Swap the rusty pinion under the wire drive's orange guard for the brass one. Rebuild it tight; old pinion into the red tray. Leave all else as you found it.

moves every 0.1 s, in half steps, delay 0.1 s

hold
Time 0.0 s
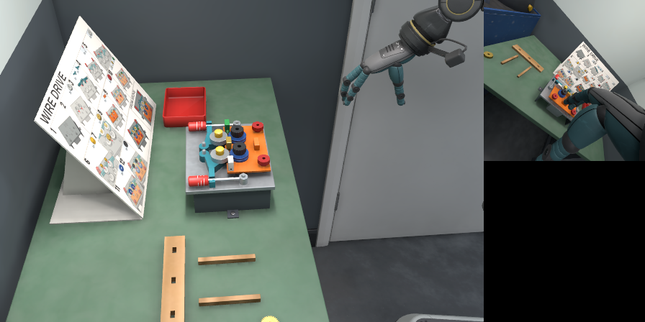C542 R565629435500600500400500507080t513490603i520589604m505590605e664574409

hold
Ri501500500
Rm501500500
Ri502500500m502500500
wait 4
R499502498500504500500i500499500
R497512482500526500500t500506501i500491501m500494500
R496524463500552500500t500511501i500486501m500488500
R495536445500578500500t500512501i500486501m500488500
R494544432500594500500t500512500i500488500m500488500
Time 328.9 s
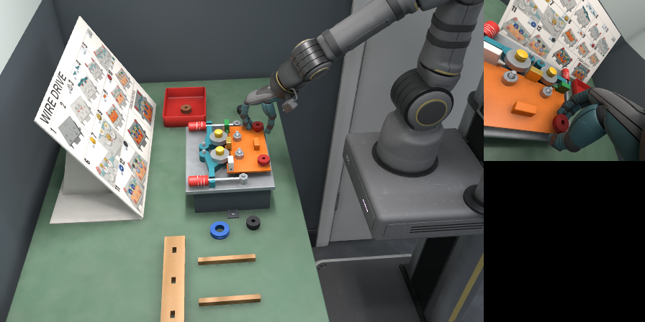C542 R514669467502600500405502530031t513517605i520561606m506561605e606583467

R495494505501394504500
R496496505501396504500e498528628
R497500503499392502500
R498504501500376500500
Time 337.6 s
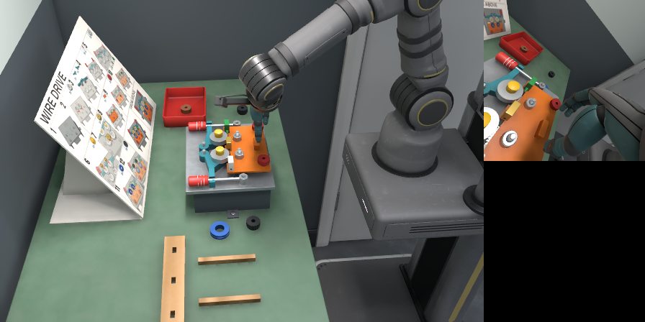C542 R514660450500600500496500600049t512508604i520570605m506570605e582584458

R483506410502350501500
R473506410500350500500
R460506406500350500500
R449506407500352500500
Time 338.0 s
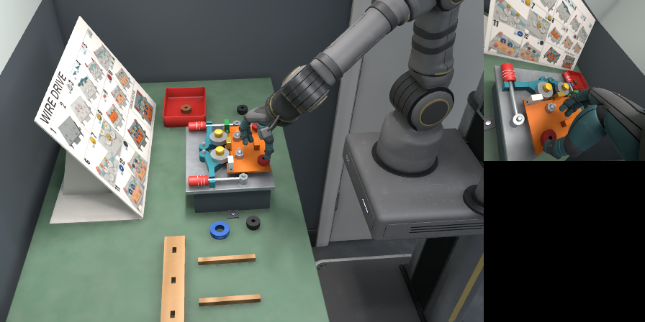C542 R510661436500600500426500567049t512508604i520570605m506570605e592583459

R440506409498356499500
R435506411498360501500
R434514417498368501500
R434526423497376503500
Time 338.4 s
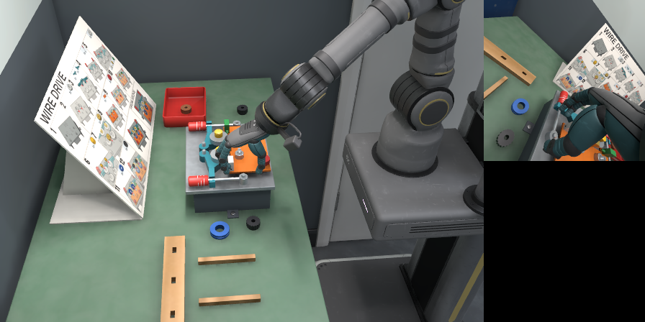C542 R502663422502600501400502497049t512508604i520570605m506570605e590583459

R439548437496396505500
R447572450495418505500
R462588466495444503500
R476592481495466503500
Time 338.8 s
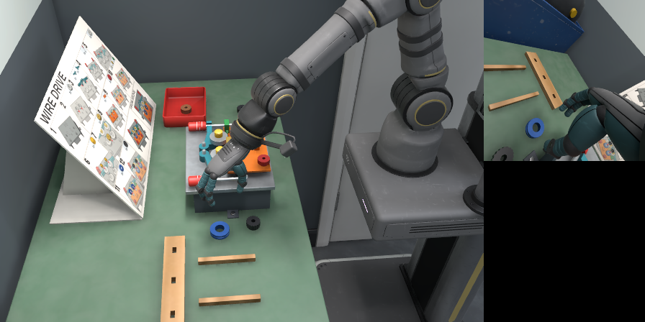C542 R494672412500600501414501449049t512508604i520570605m506570605e576586459

R488574492
R494550498
hold
hold
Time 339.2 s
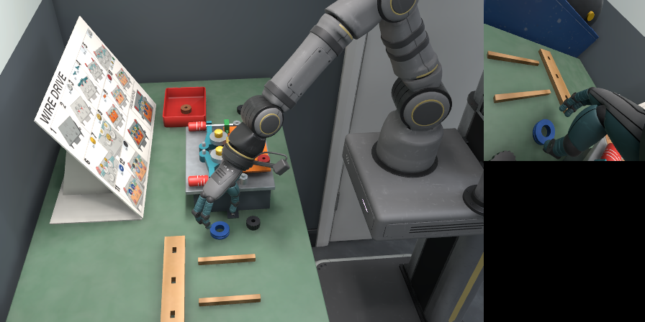C542 R493682411499600500418499443049t512508604i520570605m506570605e568590460

hold
hold
hold
R499514502
R499528504
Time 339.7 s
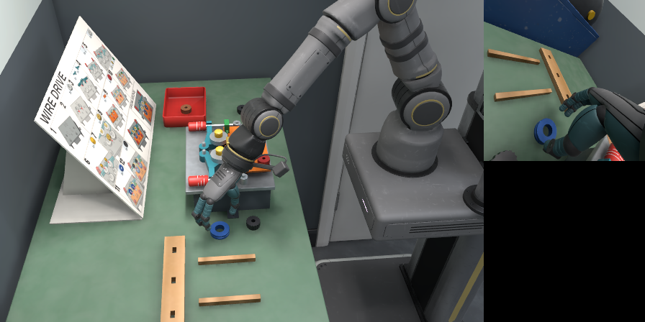C542 R493683411499600500418499443049t512508604i520570605m506570605e568590460

R499540504
R498542501
R499538502
R500530500
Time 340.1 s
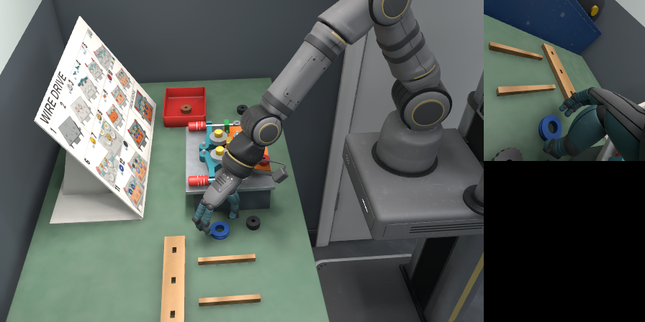C542 R493688411500600500418499443049t512508604i520570605m506570605e564592460

R499520502
hold
hold
hold
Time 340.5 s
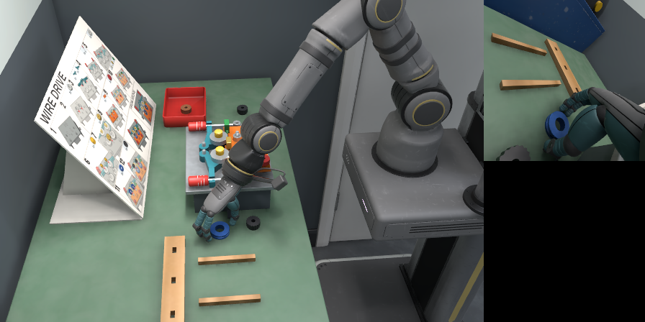C542 R493691411499600500418499443049t512508604i520570605m506570605e563593459

hold
Rt500506500i500495500m500495500
hold
hold
Rt500505500i500495500m500495500
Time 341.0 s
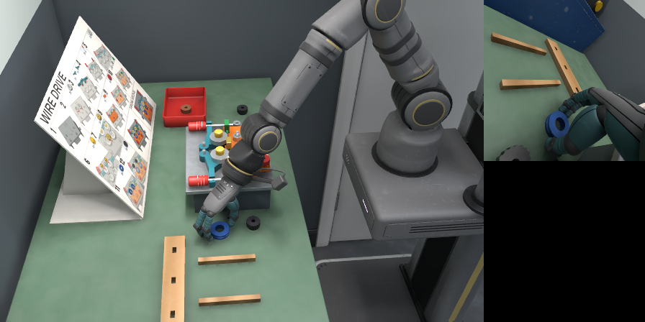C542 R493691412499600500418499443041t512512604i520566606m506566605e563593459

Ri500495500m500495500
Rt500504500i500494500
Rt500499500i500494500m499500500
Rt500504500i499498500m499499500
R500498500t501513498i499495499m499495499
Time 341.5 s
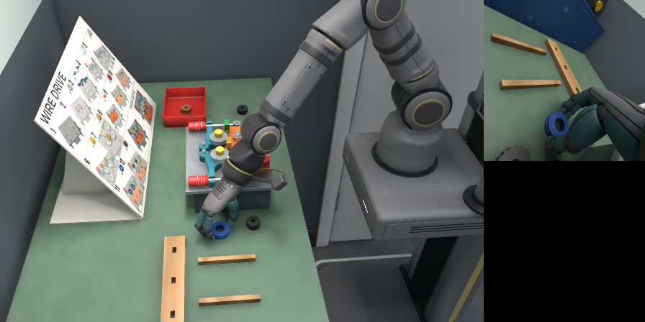C542 R493691411499600500418499443036t512513604i520562606m505563605e563593459

R500490500t502521495i499492497m500491497
R499468502t502521495i499490497m500491497
R499440502t502521495i499488497m500489497
R500406506500496500500
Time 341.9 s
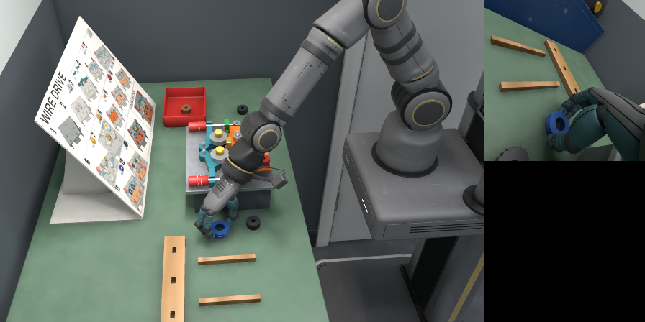C542 R493688411499600500418499443032t513516604i521562605m505561605e565591460

R503382511501490498500
R507378527501474498500i498489498
R512388545501456498500
R520412570501428498500e527494576
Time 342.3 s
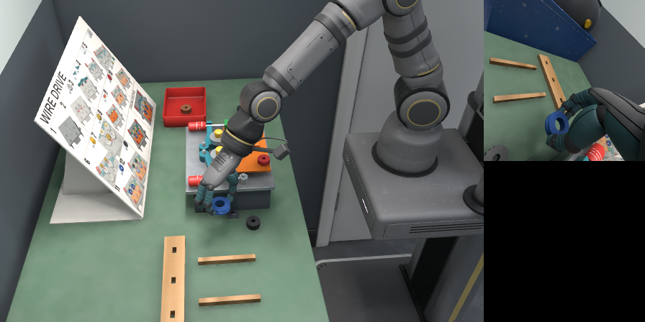C542 R494671415500600500424500435032t513516604i520561605m505561605e573587465

R526432592500404500500
R533450613498382501500
R534464624496372501500
R533474619496378501500
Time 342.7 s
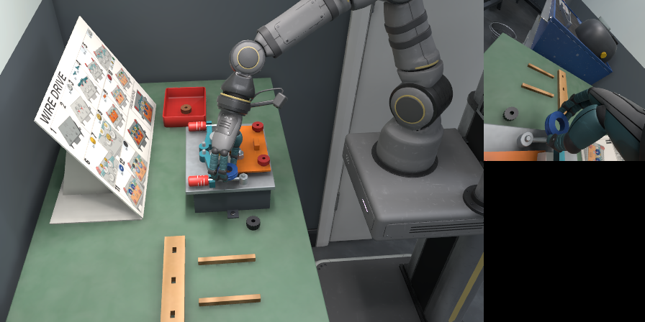C542 R498662430500600502469501405032t513516604i520561605m505561605e573589479

R529486606496396499500
R522502579499422498500
R514518554499448498500
R508528529
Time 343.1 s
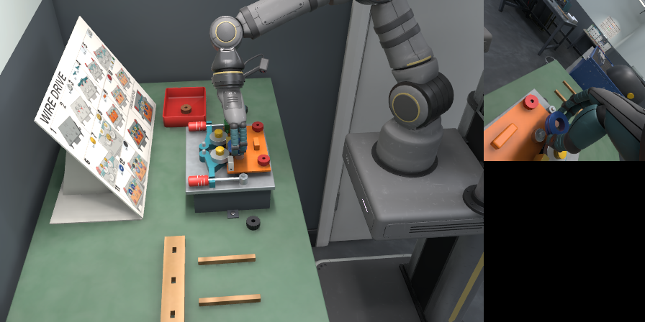C542 R502661443499600500516500401032t513516604i520561605m505561605e568595488

R504530514
R503522505500494500500
hold
hold
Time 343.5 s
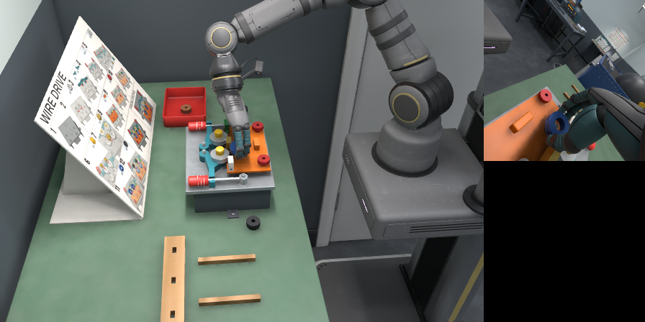C542 R503665445500600500522500402032t513516604i520561605m505561605e566597489

hold
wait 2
R498502499
R498504499
R498508501
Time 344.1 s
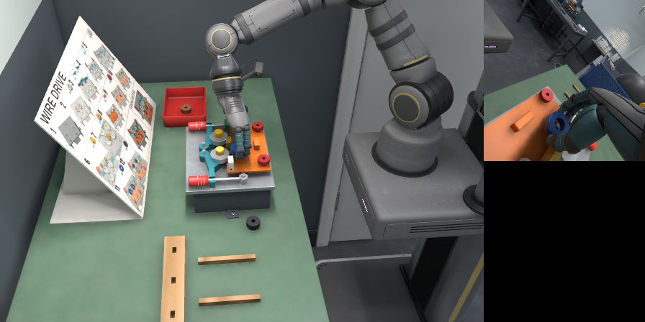C542 R503666445500600500522500403032t513516604i520561605m505561605e566597489

R498510501
R499512502
R500514500
R500514500
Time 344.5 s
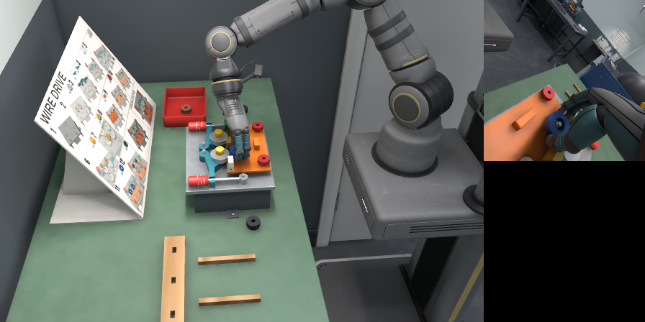C542 R502667445500600500522500403032t513516604i520561605m505561605e566597490

R500514500t500521495
hold
hold
hold
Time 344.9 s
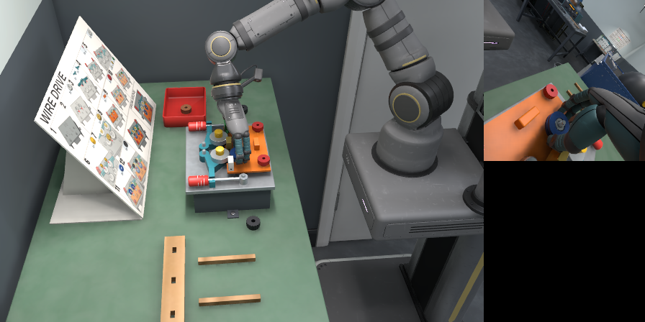C542 R503669445500600500522500403032t512516604i520561605m505561605e565598490

hold
Rt501511498i499495499m500495498
Rt500501500i500500501m500499500
Rt500499500i500501500m500501500
R498502501t500499500i500502500m500502500
Rt500498500i500502500m500502500
R499500502t500498500i500503500m500503500
R500496500t500493500i500508500m500507500
R500490500t501493500i500509500
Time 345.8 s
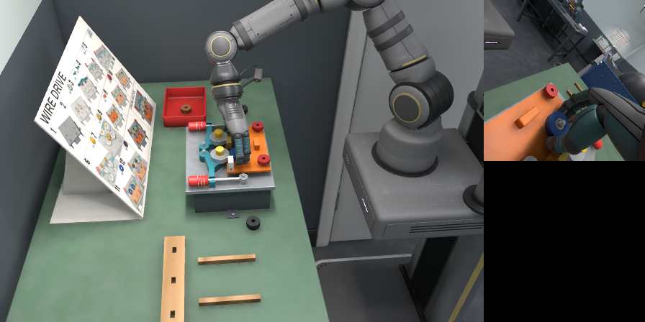C542 R502669445500600500522500403041t512512605i520565606m505566605e565598490

R499474502500502500500t501496500
R500460508500506500500i500502500
R501462527501520498500t500501500i500499500
R504472551501536498500
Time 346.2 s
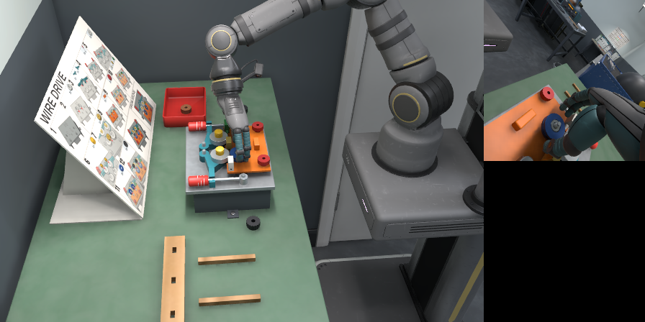C542 R502665446500600500519500402050t513508605i520572606m505570605e567596489

R507484587500560500500
R508492621500584500500
R510498650500606500500
R511504667500618500500
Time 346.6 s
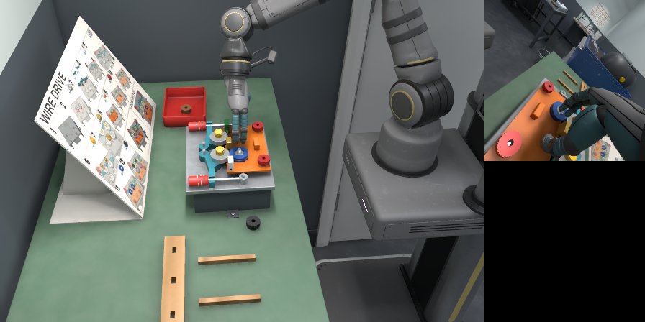C542 R504663462500600500481500402049t513508605i520571606m505570605e579590488

R513514663500616500500
R512528651500604500500
R510554621500584500500
R508578591501564498500
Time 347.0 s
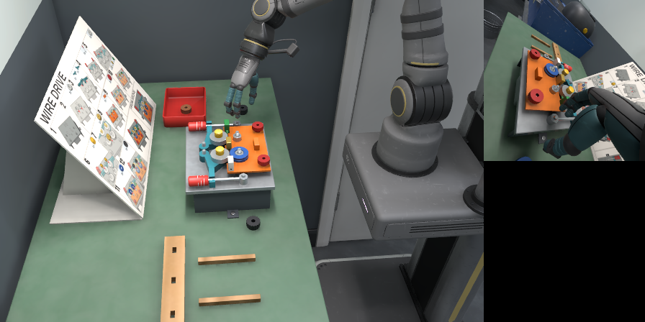C542 R505666485499600499430499428049t512508605i520571606m505570605e588586483

R506592560502542499500
R503592534502524499500
R502570515
R500544506
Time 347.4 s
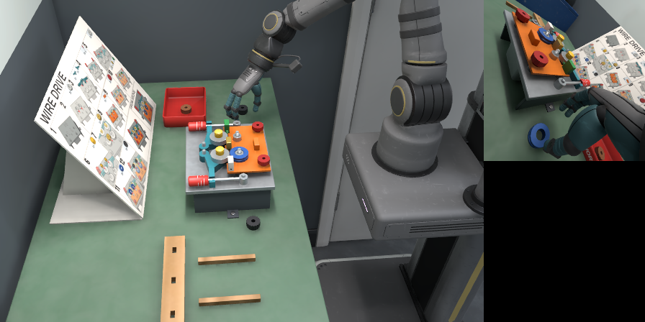C542 R506680493500600500418500442049t512508605i520571606m505570605e587589490

hold
hold
hold
R498502499
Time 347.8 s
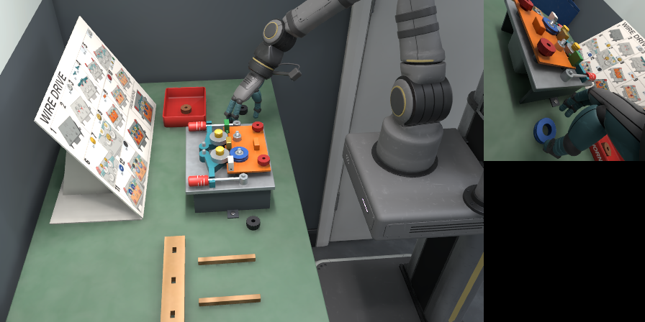C542 R506682493500600500418500443049t512508605i520571606m505570605e586589491

hold
R498500499
hold
hold
hold
R498498499
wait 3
R500516500
R500530500
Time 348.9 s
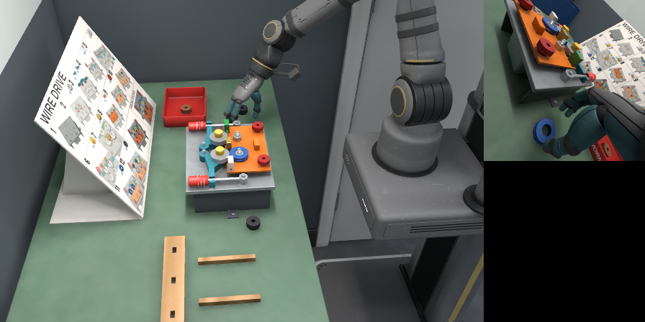C542 R506683493500600500418500443049t512508605i520571606m505570605e586590491

R500542500
R500544500
R500538500
R500530500
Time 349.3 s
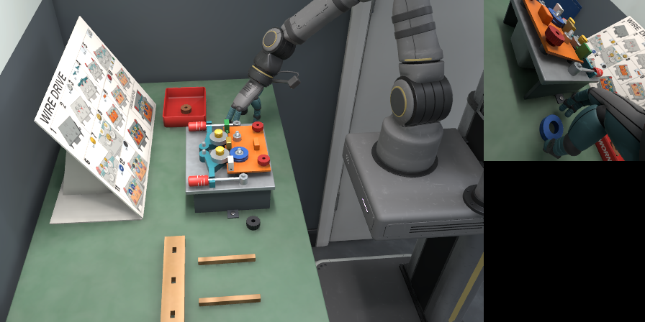C542 R506689493500600500418500443049t512508605i520571606m505570605e584592496

R500520500
hold
hold
hold
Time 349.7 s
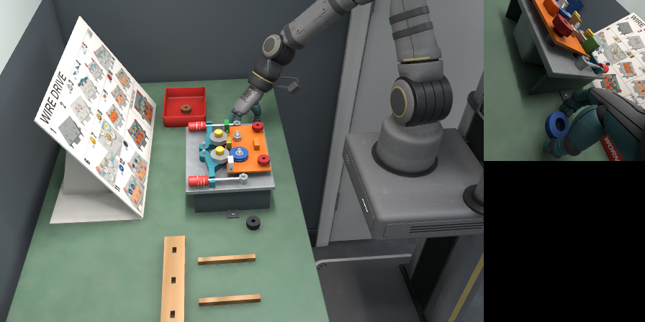C542 R506691493500600500418500443049t512508605i520571606m506570605e584593497

hold
Rm501500500
hold
Ri499499499
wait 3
Rt500505500i501495501m500495500
hold
hold
Rt500504500i500495500m500495500
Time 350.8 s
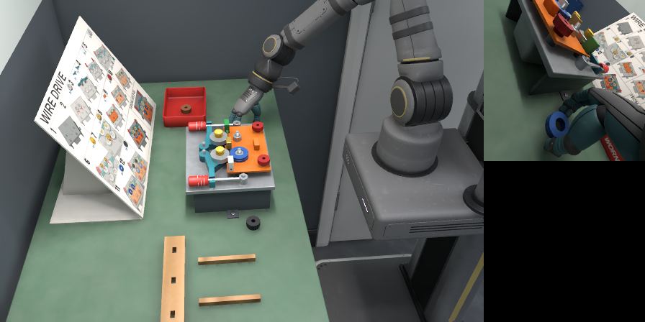C542 R506691493500600500418500443041t513512605i520566606m506566605e584593497

Rt500504500i500494500m500495500
Rt500504500i500494500m500495500
Rt500499500i500494500m499500500
Rt501507499i499496499m500497499
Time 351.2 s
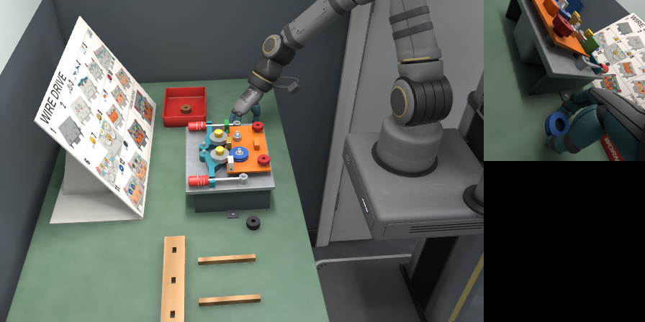C542 R506691493500600500418500443036t513514605i521562606m506562605e584593497

R499498502t501515497i499493498m500494498
R499490502t502523494i498491497m500491497
R499470502t502521495
R498442499t502521495i499489498m499490497
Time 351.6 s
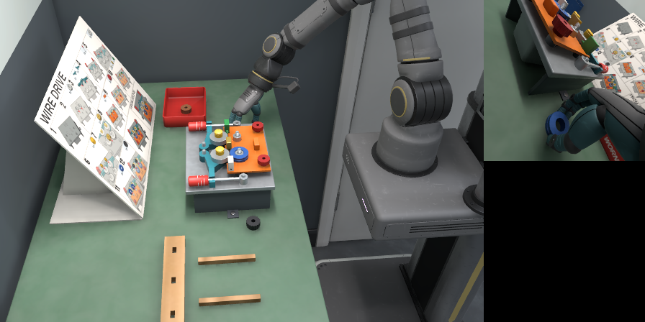C542 R506690493500600500418500443033t513516604i520562605m505562605e584593496

R499410496500496500500
R497384489500490500500t501520495
R495380474500474500500
R494388455498456499500
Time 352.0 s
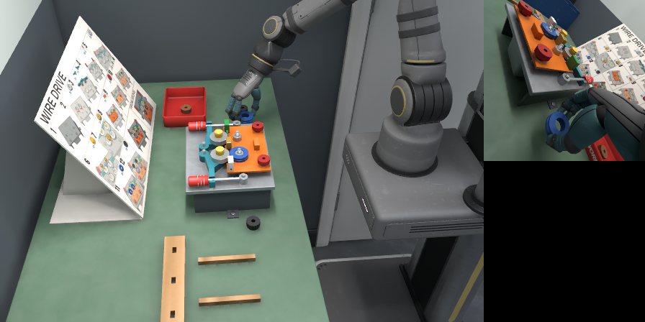C542 R506675492500600500421500439032t513516604i521561605m505561605e587587487

R490412431498430499500e492500498
R487434407498406499500e473518530
R483456389500384500500
R481470381500374500500
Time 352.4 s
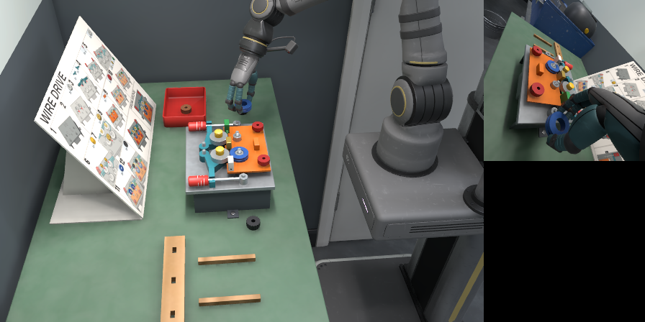C542 R504663479500600500454500411032t512516604i521561605m505561605e585588488

R484480387500382500500
R486488403500398500500
R491504429500426500500
R493518452500450500500
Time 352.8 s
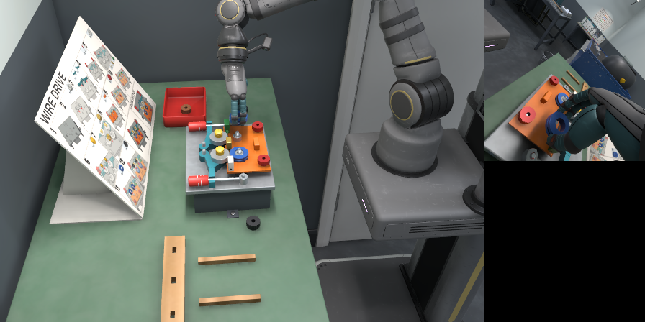C542 R502661463500600500510500401032t512516604i521561605m505561605e572596493

R495526474
R497528487
R499522496498496499500
hold
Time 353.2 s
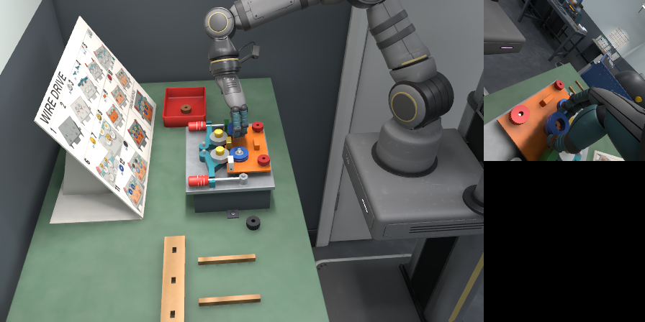C542 R501665460500600500522500402032t512516604i521561605m505561605e568598494

hold
R500500500500500500500
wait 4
R500502500
R502504501
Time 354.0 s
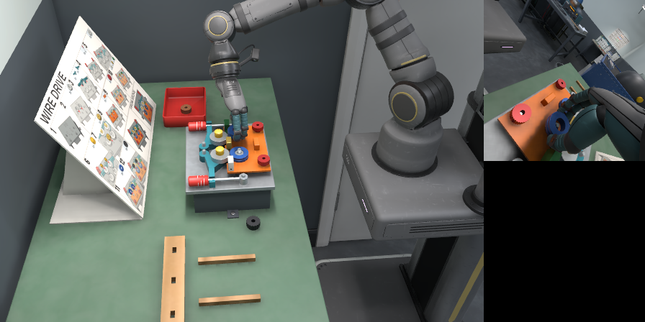C542 R501665460500600500522500402032t512516604i521561605m505561605e567599494

R502508501
R502510501
R500512500
R500514500
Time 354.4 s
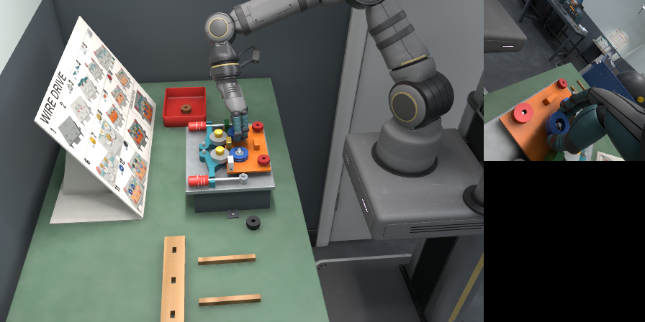C542 R502667460500600500522500402032t512516604i521561605m505561605e567599495

R498514499
R500514500t502520495i498489497m501490497
R499510502
hold
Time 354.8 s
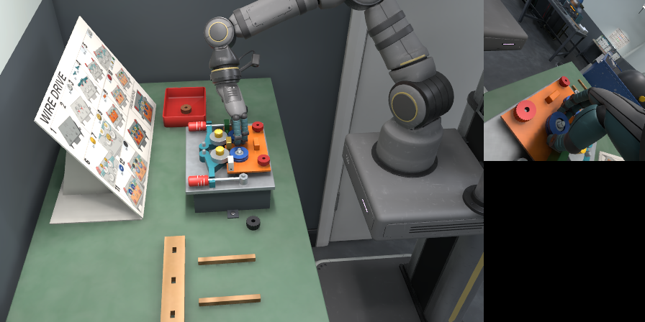C542 R502669460500600500522500402032t512516604i521561605m506561605e567600495

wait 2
R500502500t501511498i499494499m500495499
Rt500499500i500499500m500499500
Ri500501500m500501500
Rt500499500i500502500m500502500
Rt500499500i500503500m500503500
Rt500498500i500503500m500503500
R498498499m500503500
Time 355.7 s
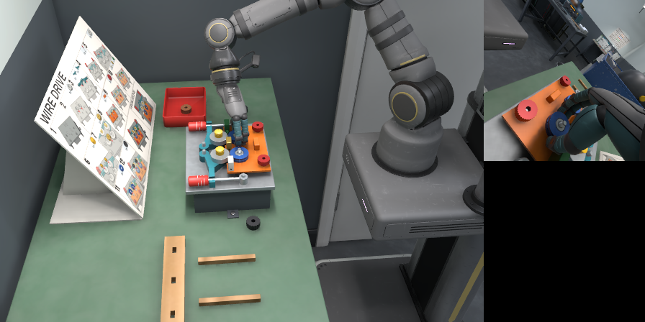C542 R502669460500600500522500402037t512513604i521564605m506563605e567600495

R498490499i500502500m500503500
R499470496t500498500m500503500
R502450492500502500500t500499500
R505448474500506500500t500501500m500500501
R509458453500512500500i499500500m500499500
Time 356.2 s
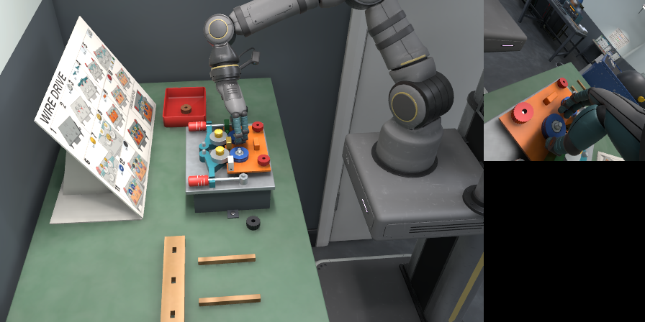C542 R502665459500600500521500402041t512512604i521565605m506566605e568598493

R515480417500520500500
R522500386500528500500
R527514358500538500500
R530524347500552500500
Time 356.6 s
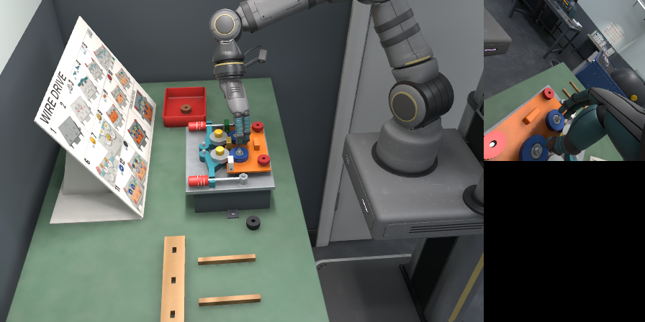C542 R504662446500600500511500401040t512513604i520565605m506565605e572593487

R529530350498576499500
R527538366498600499500
R520552398498608499500
R516564428500598500500
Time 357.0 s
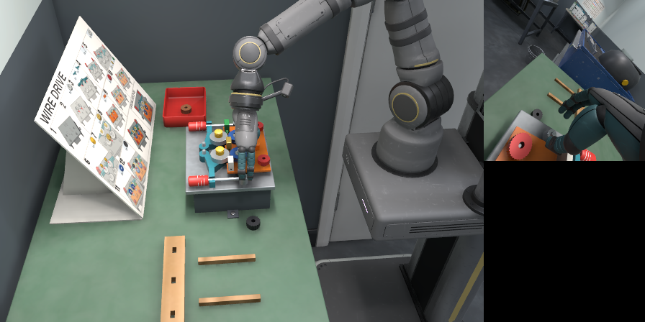C542 R508666423500600500471500404039t512513604i520565605m506565605e580586474

R508576457499572502500
R505578476499546502500
R501564488
R499542496
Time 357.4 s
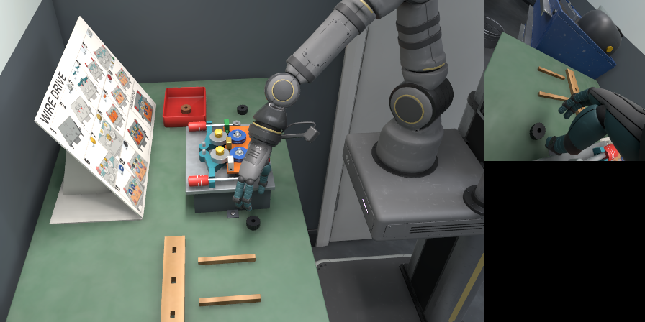C542 R510677416501600500438500422039t512513604i520565605m506565605e579586470

hold
hold
hold
hold
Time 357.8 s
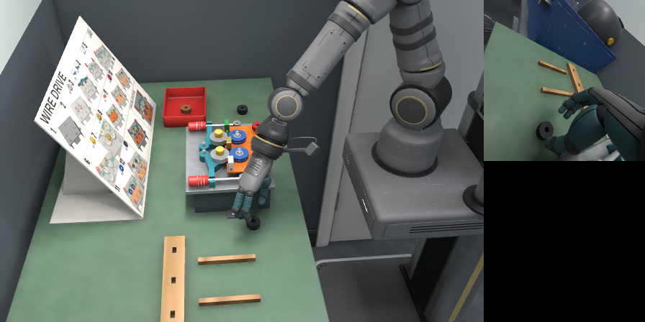C542 R510681416500600500435500424039t512513604i520565605m506565605e577586470

R500500500
hold
R500502500t500501500
R500514500
R500528500
R499538502
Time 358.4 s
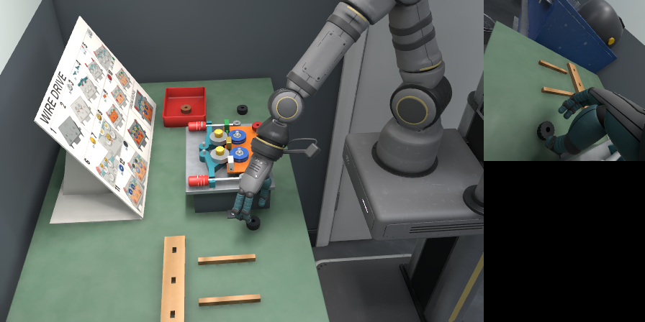C542 R510683415500600500436500424039t512513604i520565605m506565605e575587471

R499542502
R499538502
R500532500
R500520500
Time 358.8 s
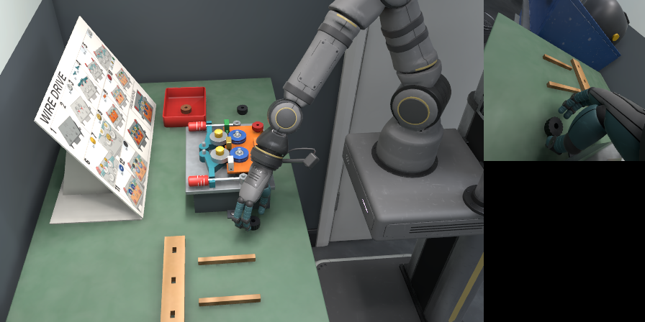C542 R510689416500600500436500424039t512514604i520565605m506565605e570589472

hold
hold
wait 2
Rt500505500i500495500m500496500
hold
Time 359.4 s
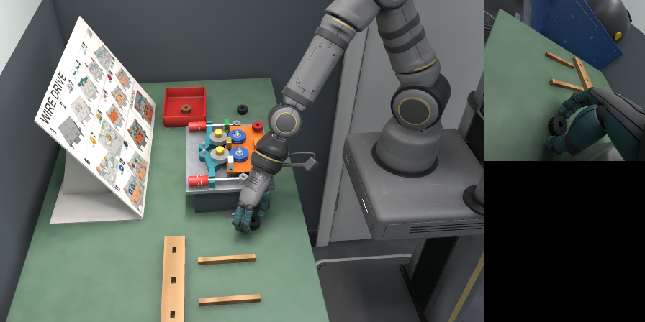C542 R510690416500600500436500424039t512514604i520565605m506565605e569590473

Ri500495500m500496500
Rt500504500i500495500m500496500
Rt500504500i500495500m500496500
Ri500495500m500496500
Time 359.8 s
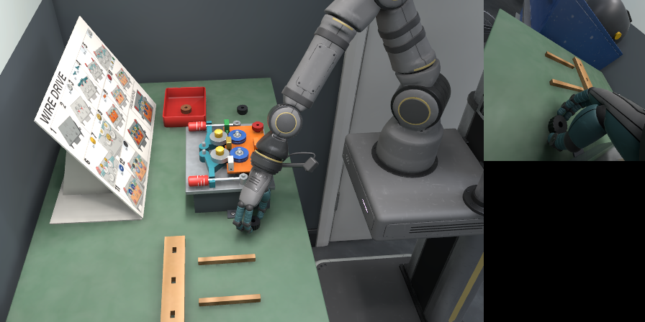C542 R510690416500600500436500424028t512519604i520559605m506560605e569590473

Rt500504500i500495500m500496500
Rt500499500i500501500m500495500
R499496502t501506499i500497499m499498499
R499488502t501513496i499495498m499496498
